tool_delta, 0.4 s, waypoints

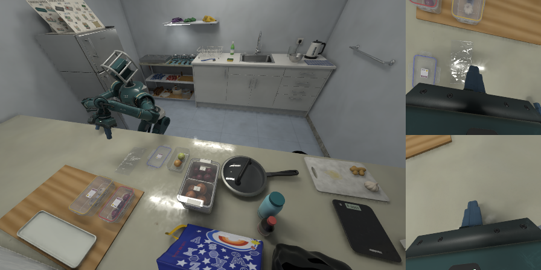R -906 726 873, -27 73 -63, -92 0 40, 0. L -582 562 592, -12 95 -29, -93 -1 36, 0. Base. Camera 1640, -3 69 72, 100 4 0

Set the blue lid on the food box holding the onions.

R501501502500500500501 L502501502500500500501 B477514476
